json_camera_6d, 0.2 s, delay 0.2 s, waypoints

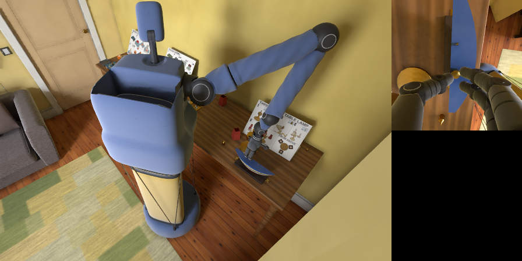R 372 167 1379, -1 69 73, -71 51 -49, 10, tips 0 -18 177, 15 14 178, -15 16 178. Base. Camera 2082, 0 -68 -74
{"arm": {"position": [0.372, 0.167, 1.379], "rotation": [0.706, 0.519, -0.481, -0.708, 0.509, -0.490], "gripper": 0.010, "thumb": [0.000, -0.018, 0.177], "index": [0.015, 0.014, 0.178], "middle": [-0.015, 0.016, 0.178]}, "base": [0.000, 0.000, 0.000]}

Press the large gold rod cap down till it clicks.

{"arm": {"position": [0.372, 0.167, 1.379], "rotation": [0.706, 0.519, -0.481, -0.708, 0.507, -0.492], "gripper": 0.000, "thumb": [0.000, -0.009, 0.177], "index": [0.015, 0.007, 0.179], "middle": [-0.015, 0.008, 0.178]}, "base": [0.000, 0.000, 0.000]}
